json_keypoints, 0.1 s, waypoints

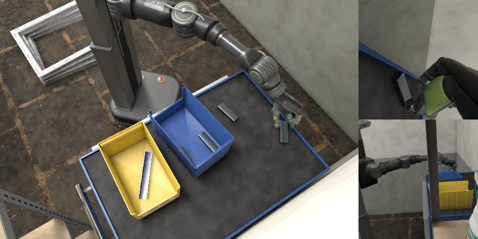R 708 -424 46, 10 -60 -80, 99 16 0, 21, tips 16 24 113, 18 73 113, 7 50 71, -12 46 64, -26 44 58. Camera 473 -899 908, -12 43 -90, 97 24 -1
{"arm": {"points": [696.2, -352.5, 141.6, 687.6, -427.3, 45.9, 727.7, -420.8, 45.8], "thumb": [16.4, 24.2, 113.4], "index": [17.8, 72.6, 113.2], "middle": [6.5, 49.6, 70.9], "ring": [-12.3, 46.2, 63.8], "little": [-26.1, 43.8, 58.1]}}

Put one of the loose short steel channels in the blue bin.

{"arm": {"points": [699.7, -353.8, 113.4, 691.3, -428.7, 17.7, 732.1, -422.0, 17.8], "thumb": [16.6, 23.9, 113.2], "index": [17.9, 76.1, 113.3], "middle": [6.5, 49.6, 71.0], "ring": [-12.3, 46.2, 64.0], "little": [-26.1, 43.8, 58.2]}}
